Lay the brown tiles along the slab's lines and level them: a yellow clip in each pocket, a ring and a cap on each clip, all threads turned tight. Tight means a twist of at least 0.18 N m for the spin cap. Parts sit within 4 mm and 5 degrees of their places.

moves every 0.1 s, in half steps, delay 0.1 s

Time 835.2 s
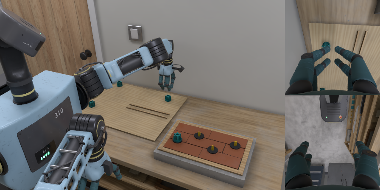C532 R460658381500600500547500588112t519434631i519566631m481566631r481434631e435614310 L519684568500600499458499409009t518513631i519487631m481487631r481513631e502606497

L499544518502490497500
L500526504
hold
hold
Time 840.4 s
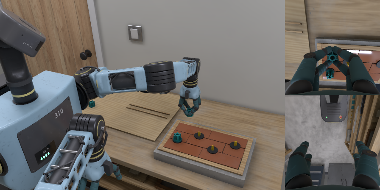C532 R460658381500600500547500588112t519434631i519566631m481566631r481434631e435614310 L540680501500600503593501463000t518506631i519493631m481494631r481508631e504601436

L534500365498416499500e460514430
L527514391498434499500
L519524423497454501500
L508524458
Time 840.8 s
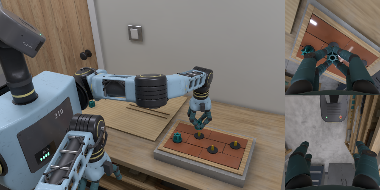C532 R460658381500600500547500588112t519434631i519566631m481566631r481434631e435614310 L547680479499600502600501509000t518506631i519493631m481494631r481508631e498604423

hold
L499504497500496500500
hold
L497498501
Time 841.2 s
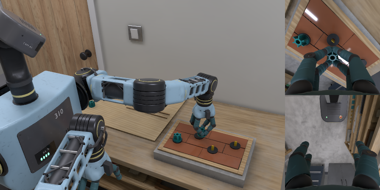C532 R460658381500600500547500588112t519434631i519566631m481566631r481434631e435614310 L548684474498600501598501520000t518506631i519493631m481494631r481508631e497606421

hold
L495498509
L493500524498500499500
L491500536
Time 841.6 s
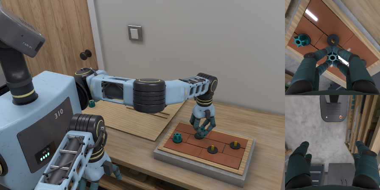C532 R460658381500600500547500588112t519434631i519566631m481566631r481434631e435614310 L548684474498600502598501520000t518506631i519493631m481494631r481508631e497606421

L490502541499500497500
L491506532
L493510519
L496512507
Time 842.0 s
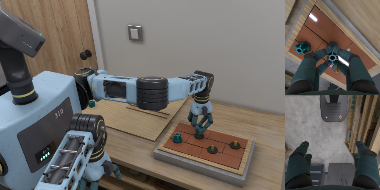C532 R460658381500600500547500588112t519434631i519566631m481566631r481434631e435614310 L547685480499600501598500520000t518506631i519493631m481494631r481508631e499606424

L497512501
L498510499
L497506501
L497502501
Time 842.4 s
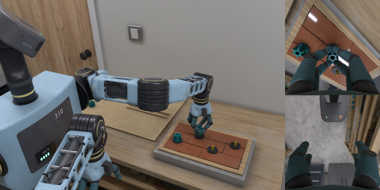C532 R460658381500600500547500588112t519434631i519566631m481566631r481434631e435614310 L547687481499600501598500520000t518506631i519493631m481494631r481508631e499607425

hold
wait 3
L499500502
hold
hold
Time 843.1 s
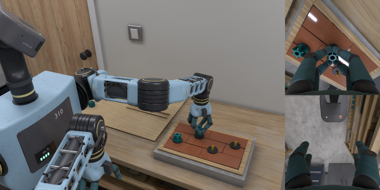C532 R460658381500600500547500588112t519434631i519566631m481566631r481434631e435614310 L547687481499600501598500520000t518506631i519493631m481494631r481508631e500608425

hold
L497500501500524500500e501492503
L497500501500552500500
L497500501499592502500
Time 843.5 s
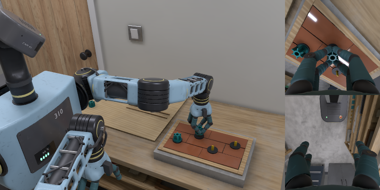C532 R460658381500600500547500588112t519434631i519566631m481566631r481434631e435614310 L547687481499600501598500518000t518506631i519493631m481494631r481508631e500608425

L497500501499622502500e503494506
L497500501499644502500
L497500501500652500500e502484508
L497500501500654500500
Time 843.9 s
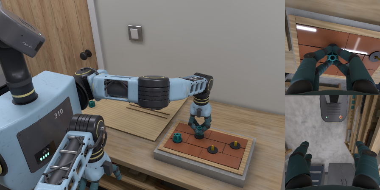C532 R460658381500600500547500588112t519434631i519566631m481566631r481434631e435614310 L547687481499600501595501468000t518506631i519493631m481494631r481508631e500606426

L497500501499654502500
L497500501499654502500e502486508
L497500501499654502500t500491496m500514493r500484492
L497500501499654502500e501480510
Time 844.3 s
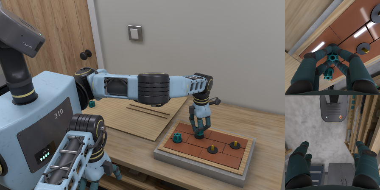C532 R460658381500600500547500588112t519434631i519566631m481566631r481434631e435614310 L547687481499600501535501406000t518506631i519493631m481494631r481508631e500603427

L497500501499654502500
L497500501499656502500e502480513
L497500501499656502500
L497500501499654502500e503478515
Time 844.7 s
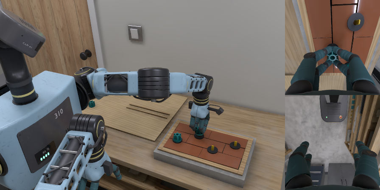C532 R460658381500600500547500588112t519434631i519566631m481566631r481434631e435614310 L547687481500600501439501420000t519506631i519493631m481494631r481508631e500600429

L497500501499654502500
L497500501499654502500e502476520
L497500501499654502500
L497500501501654503500e501474522
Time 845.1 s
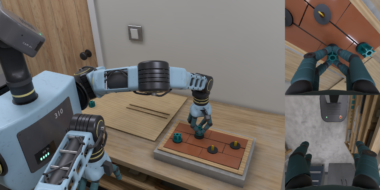C532 R460658381500600500547500588112t519434631i519566631m481566631r481434631e435614310 L547688481500600501400500497000t519506631i519493631m481494631r481508631e501596431

L497500501501656503500
L497500501499656502500
L497500501499654502500e502474529
L497500501499642502500
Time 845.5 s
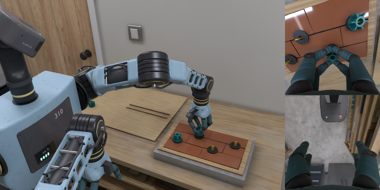C532 R460658381500600500547500588112t519434631i519566631m481566631r481434631e435614310 L547688481499600501427499569000t519506631i519493631m481494631r481508631e501592435

L497500501500628500500t500493497i500512494m500511495r500488494
L497500501500604500500t500498499i500504498m500504498r500496498
L497500501500578500500t500501500i500499500m500499500r500501500
L497500501500552500500t500503500i500497500m500497500r500503500
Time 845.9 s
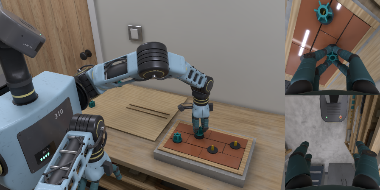C532 R460658381500600500547500588112t519434631i519566631m481566631r481434631e435614310 L547688481500600501507499600000t519506631i519492631m481494631r481508631e500587440

L497500501500530500500t500505500i500496500m500495500r500505500
L497500501500504500500t500514500i500488500m500486500r500513500e501498505
L498498499500480500500t500515500i500487499m500484500r500510500
L498498499500444500500t500513500i500492500m500484500r500507500
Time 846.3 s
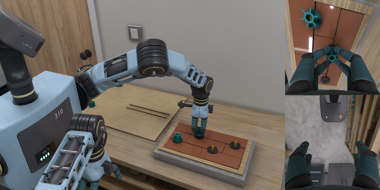C532 R460658381500600500547500588112t519434631i519566631m481566631r481434631e435614310 L547688481500600501529499596009t519512631i519487631m481489631r481514631e500586441

L497496498500410500500t500503500i500498500m500491499r500502500
L497496498501380498500t500498500m500499500e501526470
L498496499501360498500m500504500
L498496499501350498500
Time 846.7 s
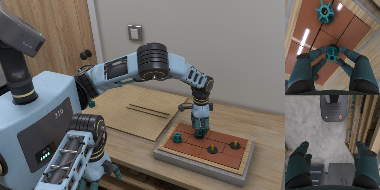C532 R460658381500600500547500588112t519434631i519566631m481566631r481434631e435614310 L547688481499600501496499600028t519523631i519479631m481475631r481520631e501589438

L497496501501346498500e501530475
L497498501501346498500
L497498501501346498500
L498498499501346498500e499528481
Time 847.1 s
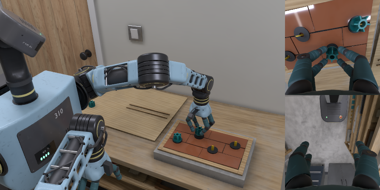C532 R460658381500600500547500588112t519434631i519566631m481566631r481434631e435614310 L547687481499600501415499553024t519520631i519480631m481479631r481520631e501593433

L497498498501346498500
L497498498501346498500
L497498501502346497500e499522486
L498500499502346497500
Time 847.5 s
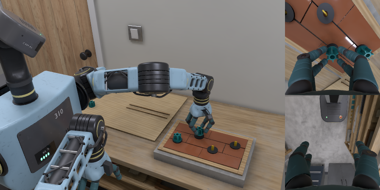C532 R460658381500600500547500588112t519434631i519566631m481566631r481434631e435614310 L547687481499600501406499467024t519520631i519480631m481480631r481520631e500598430

L497500501502346497500
L496500500499346497500e499520490
L497498501499346497500
L498498499501346498500e500518493
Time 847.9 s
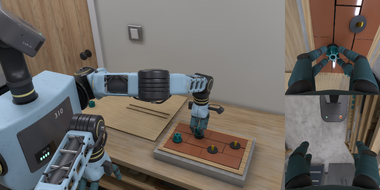C532 R460658381500600500547500588112t519434631i519566631m481566631r481434631e435614310 L547687481499600501466501406024t519520631i519480631m481480631r481520631e500602428

L498498499501346498500
L498498499501346498500e498514492
L496498500501346498500
L497498501501346498500e499512495
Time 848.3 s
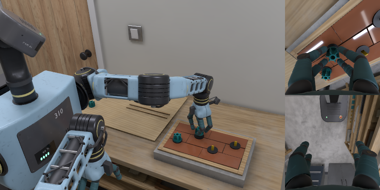C532 R460658381500600500547500588112t519434631i519566631m481566631r481434631e435614310 L547687481499600501552501415024t519520631i519480631m481480631r481520631e500605427

L497498501501350498500
L498500499501368498500
L498498499501394498500t500496500i500505500m500504500r500495500e499508497
L497498498500426500500
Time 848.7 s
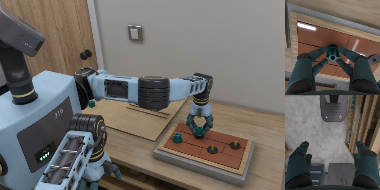C532 R460658381500600500547500588112t519434631i519566631m481566631r481434631e435614310 L547687481500600501599501484024t519520631i519480631m481480631r481520631e500607426

L496498500500454500500t500496500i500505500m500504500
L497498501500476500500t500496500i500505500m500504500r500495500
Lt500496500i500505500m500504500r500495500
Lt500496500i500505500m500499500
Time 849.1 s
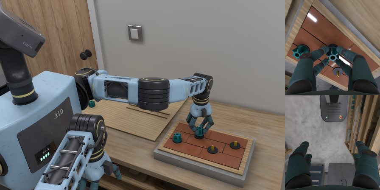C532 R460658381500600500547500588112t519434631i519566631m481566631r481434631e435614310 L547687481499600501598500519015t519516631i519485631m481483631r481515631e500607425

Lt500495500i500505500m500499500r500495500
Lt500495500i500505500r500501500
Lt500495500i500505500r500501500
Lt500495500i500500499
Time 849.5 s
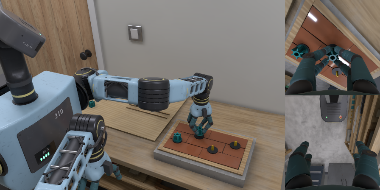C532 R460658381500600500547500588112t519434631i519566631m481566631r481434631e435614310 L547687481499600501598500520004t519511631i519490631m481482631r481511631e500607426

Lt500495500i500499500
L498500499500504500500t500499499i500505498m500505499r500495499
L498500499500522500500t500497497i500512495m500510496r500490496
L497500498500550500500t500495497i500515494m500513496r500488495
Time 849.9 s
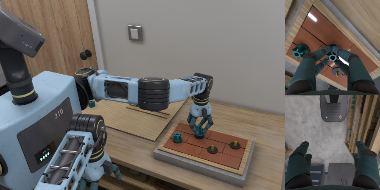C532 R460658381500600500547500588112t519434631i519566631m481566631r481434631e435614310 L547687481499600501598500519000t519506631i519490631m481483631r481512631e500607426

L497498501500590500500m500510496e501492503
L496498500499622502500t500494497i500511495m500505498r500494497
L496498500499642502500t500493497i500512495m500501500r500494498
L497498498499650502500t500492496i500514493m500502499r500492496e500484504
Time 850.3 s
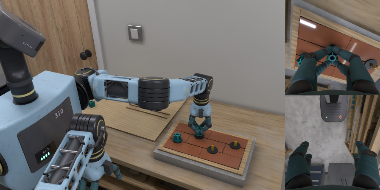C532 R460658381500600500547500588112t519434631i519566631m481566631r481434631e435614310 L547688481499600501597501477000t519507630i519493631m481491628r481507629e500607426

L497498498499654502500t500491496i500516492m500503499r500491496
L496498500499656502500m500504499r500491496
L496498500499656502500e502486508
L496498500497654501500m500504498
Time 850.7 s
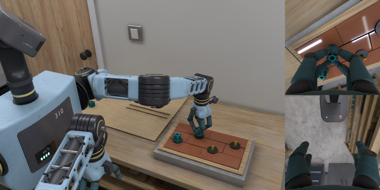C532 R460658381500600500547500588112t519434631i519566631m481566631r481434631e435614310 L547688481499600501545502411000t519506630i519494631m481491629r481507629e500605427

L496498500499654502500e504480514
L495498501499654502500
L496498502499654502500
L496498502499654502500e504482514
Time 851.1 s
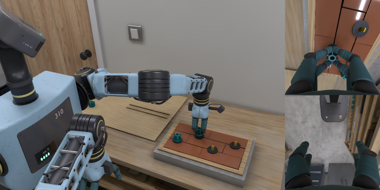C532 R460658381500600500547500588112t519434631i519566631m481566631r481434631e435614310 L547688481500600501458501409000t519506630i519494631m481491629r481507629e500601428

L496498502499654502500
L496498502501654503500e503476518
L496498502501654503500
L497498501501656503500
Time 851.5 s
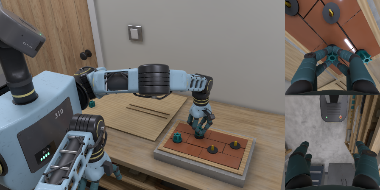C532 R460658381500600500547500588112t519434631i519566631m481566631r481434631e435614310 L547688481500600501403500475000t519506630i519494631m481491629r481507629e501598430

L498498503499656502500e502476520
L499498502499654502500m500503499
L499498502499654502500e501470526
L499498502500652500500
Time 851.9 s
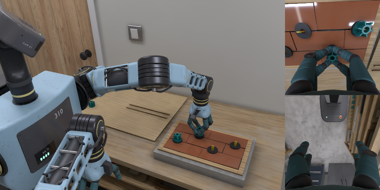C532 R460658381500600500547500588112t519434631i519566631m481566631r481434631e435614310 L547688481499600501420499560000t519506630i519494631m481491629r481507629e501594434

L499498502500644500500
L499498502500630500500t500493497i500513494m500502499r500494497e499476525
L498498499500604500500t500498499i500504498m500501500r500498499
L498498499500578500500t500501500i500499500m500499500r500501500
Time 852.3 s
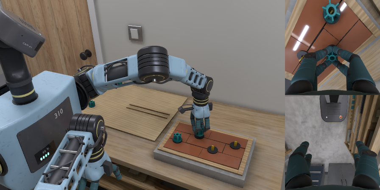C532 R460658381500600500547500588112t519434631i519566631m481566631r481434631e435614310 L547688481499600501492499600000t519506630i519494631m481491629r481506629e501589438

L498498499500552500500t500503500i500497500m500497500r500503500
L498498499500530500500t500505500i500496500m500495500r500505500
L498498499500504500500t500513500i500487499m500486501r500512500
L497498501500480500500t500511501i500486499m500484502r500511501
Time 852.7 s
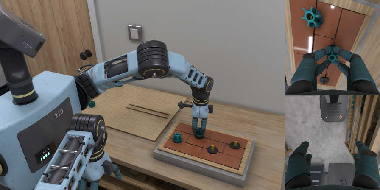C532 R460658381500600500547500588112t519434631i519566631m481566631r481434631e435614310 L547688481499600501529500596003t519509630i519490631m481489629r481509630e501587440

L496498500501444498500i500491500m500488502r500508501e503512488
L496498500501410498500i500497500m500497501
L497498498501380498500m500504501
L498498499501360498500i500501500e502530473
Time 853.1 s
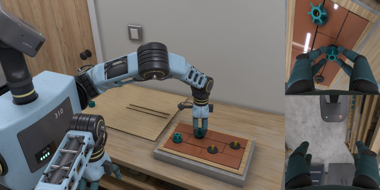C532 R460658381500600500547500588112t519434631i519566631m481566631r481434631e435614310 L547688481500600501505499600025t519519631i519479631m481475631r481519630e501588439

L498498499501350498500
L498498499501346498500
L497498501501346498500e500530479
L498500499499346497500
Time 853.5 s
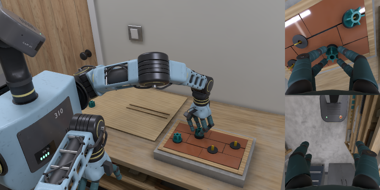C532 R460658381500600500547500588112t519434631i519566631m481566631r481434631e435614310 L547688481499600501437499578024t519520631i519479631m481480631r481520631e501593434

L497500501499346497500
L496498500501346498500e500526484
L496498500501346498500
L498498499501346498500
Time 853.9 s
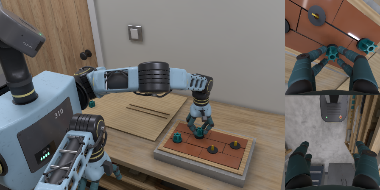C532 R460658381500600500547500588112t519434631i519566631m481566631r481434631e435614310 L547688481499600501401499489024t519520631i519480631m481480631r481520631e501598431

L498498499501346498500e498522487
L498498499501346498500
L498498499501346498500e498514492
L497500501501346498500
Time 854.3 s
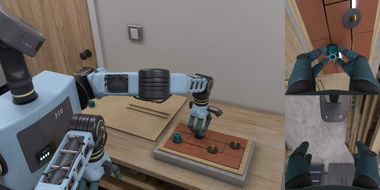C532 R460658381500600500547500588112t519434631i519566631m481566631r481434631e435614310 L547688481499600501437500422024t519520631i519480631m481480631r481520631e501602428

L497500501501346498500
L497498501501346498500e498516492
L497498498501346498500
L497498498501346498500e496512491
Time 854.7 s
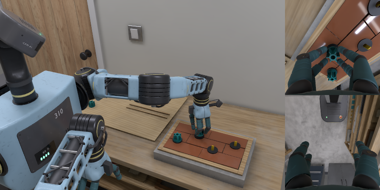C532 R460658381500600500547500588112t519434631i519566631m481566631r481434631e435614310 L547688481499600501532501405024t519520631i519480631m481480631r481520631e500605427

L497498498501346498500
L497498501501350498500e499512495
L497498501501368498500
L497498501501392498500t500496500i500504500m500506499r500496500
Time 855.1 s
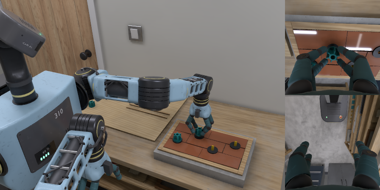C532 R460658381500600500547500588112t519434631i519566631m481566631r481434631e435614310 L547688481499600501594501465024t519520631i519480631m481480631r481520631e500607426

L497500501500426500500
L498500499500454500500t500496500i500504500m500505500
L498498499500476500500t500496500i500504500m500505500r500496500
Lt500496500i500504500m500499500r500496500
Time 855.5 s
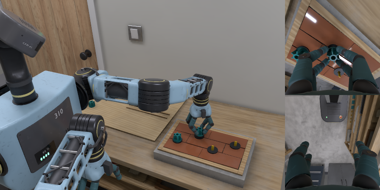C532 R460658381500600500547500588112t519434631i519566631m481566631r481434631e435614310 L547688481499600501599501516017t519516631i519483631m481484631r481516631e500609425

Lt500496500i500504500m500499500
Lt499495500i500504500r500496500
Li500504500r500496500
Lt500495500i500504500
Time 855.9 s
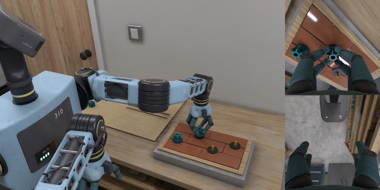C532 R460658381500600500547500588112t519434631i519566631m481566631r481434631e435614310 L547688481499600501598500520008t519511631i519487631m481484631r481513631e500609425

Lt500495500i500504500r500496500
L497498501500502500500t500495500i500504500r500496500
L497498501500520500500t500499500i500499500m500501500r500500501e501494503
L497500501500544500500t500497498i500506498m500508498r500495498
